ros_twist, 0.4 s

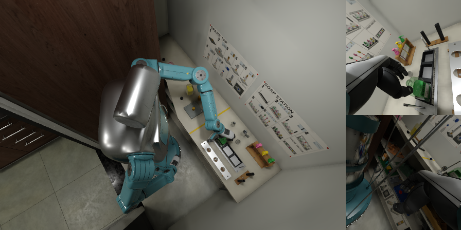R 172 -161 796, 2 3 -100, 55 84 4, 44, tips 15 18 124, 24 76 125, 6 76 125. L 508 -49 998, 7 1 -100, -96 26 -7, 32, tips 15 -22 124, 24 -69 126, 6 -69 125. Base. Camera 175 -299 2169, 0 34 -94, 100 -6 -2

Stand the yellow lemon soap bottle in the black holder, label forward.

right_twist: {linear: {x: 0.000, y: 0.000, z: 0.000}, angular: {x: 0.00, y: 0.00, z: 0.00}}
right_gripper: {position: 0.044}
right_thumb: {thumb_x: 0.000, thumb_y: 0.000, thumb_z: 0.000}
right_index: {index_x: 0.000, index_y: 0.000, index_z: 0.000}
right_middle: {middle_x: 0.000, middle_y: 0.000, middle_z: 0.000}
left_twist: {linear: {x: 0.008, y: 0.167, z: 0.037}, angular: {x: -0.03, y: 0.02, z: 0.38}}
left_gripper: {position: 0.045}
left_thumb: {thumb_x: 0.000, thumb_y: -0.005, thumb_z: -0.001}
left_index: {index_x: 0.002, index_y: -0.003, index_z: -0.001}
left_middle: {middle_x: 0.000, middle_y: 0.000, middle_z: 0.000}
cmd_vel: {linear: {x: 0.000, y: 0.000}, angular: {z: 0.000}}
